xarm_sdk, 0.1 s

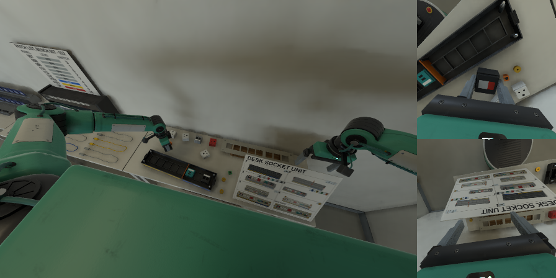R 449 -332 343, -1 0 -100, 0 100 0, 110. L 512 384 112, 1 0 -100, 75 66 0, 47. Base. Head 14 55. Camera 125 18 857, 55 14 -82, 24 -97 0
right.set_servo_cartesian([449.3, -331.7, 343.3, 180.0, -0.4, -179.9])
right.set_gripper_position(850)
left.set_servo_cartesian([511.7, 383.9, 112.3, 179.8, 0.2, 131.2])
left.set_gripper_position(362)
base.move(0.0, 0.0, 0.0)
head.move(14.1, 55.1)

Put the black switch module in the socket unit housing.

right.set_servo_cartesian([449.1, -332.0, 343.1, 180.0, -0.3, -179.9])
left.set_servo_cartesian([477.3, 427.5, 109.5, 179.9, 0.2, 108.1])
left.set_gripper_position(287)
base.move(0.0, 0.1, 0.0)
